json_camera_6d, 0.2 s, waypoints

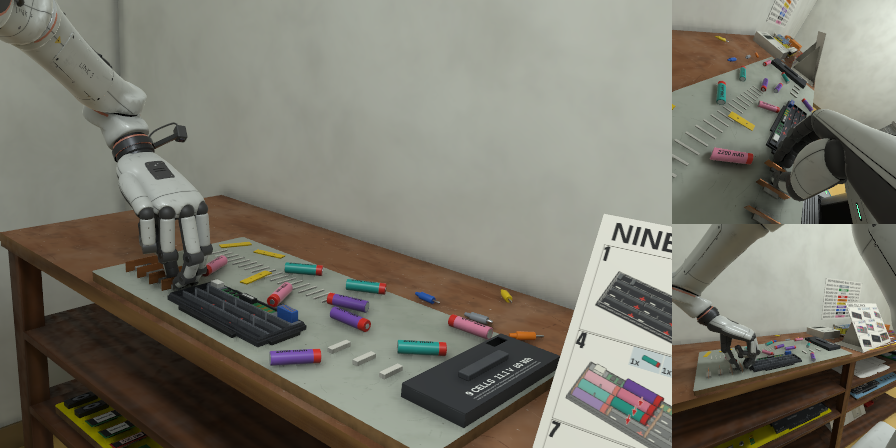R -249 77 1130, -1 97 24, 72 18 -68, 15, tips 21 48 177, 33 85 178, 9 85 178, -14 57 94, -30 56 84. Base. Camera 437, 5 -96 -28
{"arm": {"position": [-0.249, 0.077, 1.130], "rotation": [0.698, -0.164, 0.697, 0.716, 0.179, -0.675], "gripper": 0.015, "thumb": [0.021, 0.048, 0.177], "index": [0.033, 0.085, 0.178], "middle": [0.009, 0.085, 0.178], "ring": [-0.014, 0.057, 0.094], "little": [-0.030, 0.056, 0.084]}, "base": [0.000, 0.000, 0.000]}

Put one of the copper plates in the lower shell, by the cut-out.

{"arm": {"position": [-0.249, 0.077, 1.130], "rotation": [0.698, -0.164, 0.697, 0.716, 0.179, -0.675], "gripper": 0.006, "thumb": [0.021, 0.054, 0.176], "index": [0.033, 0.081, 0.178], "middle": [0.009, 0.081, 0.177], "ring": [-0.015, 0.057, 0.094], "little": [-0.029, 0.055, 0.084]}, "base": [0.000, 0.000, 0.000]}
